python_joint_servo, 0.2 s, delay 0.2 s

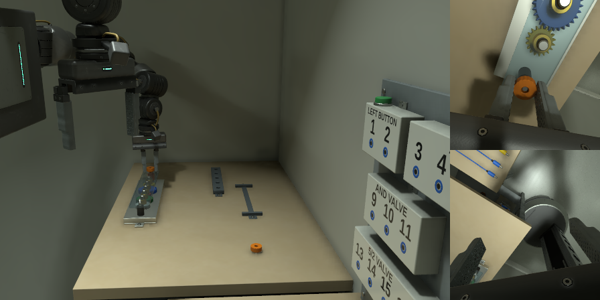R joints 131 33 -113 128 -70 28 -141, 419 -222 356, 0 0 -100, -59 -80 0, 110. L joints 83 79 -113 120 -65 -15 -126, 323 486 69, 0 0 -100, -96 -28 0, 27. Torso joints 835. Base. Camera 654 -881 517, -5 96 -27, 100 6 0
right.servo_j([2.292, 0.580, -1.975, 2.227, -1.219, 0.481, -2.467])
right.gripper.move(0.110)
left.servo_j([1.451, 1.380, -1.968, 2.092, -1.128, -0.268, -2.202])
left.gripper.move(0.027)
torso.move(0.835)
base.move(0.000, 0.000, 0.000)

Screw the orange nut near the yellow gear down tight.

left.servo_j([1.499, 1.376, -2.027, 2.092, -1.113, -0.267, -2.918])
left.gripper.move(0.037)
